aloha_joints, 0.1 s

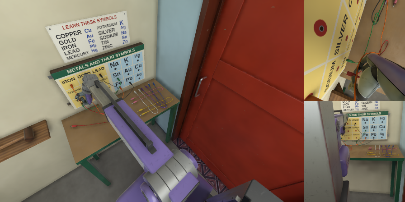R joints 4 89 149 24 -71 110, 783 51 187, 51 76 -40, -10 -41 -91, 0, tips 18 36 105, 19 57 104, 7 32 70, -8 29 64, -17 31 57. Torso joints 656. Base. Camera 13 116 855, 48 -46 -74, -69 -72 0
[0.077, 1.556, 0.149, 0.421, -1.232, 1.920, 0.00, 0.018, 0.036, 0.105, 0.019, 0.057, 0.104, 0.007, 0.032, 0.070, -0.008, 0.029, 0.064, -0.017, 0.031, 0.057, 0.656, 0.000, 0.000, 0.000]

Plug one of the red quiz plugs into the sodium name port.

[0.077, 1.556, 0.150, 0.420, -1.228, 1.922, 0.00, 0.018, 0.042, 0.101, 0.020, 0.051, 0.101, 0.007, 0.032, 0.072, -0.008, 0.029, 0.062, -0.016, 0.031, 0.058, 0.656, 0.000, 0.000, 0.000]
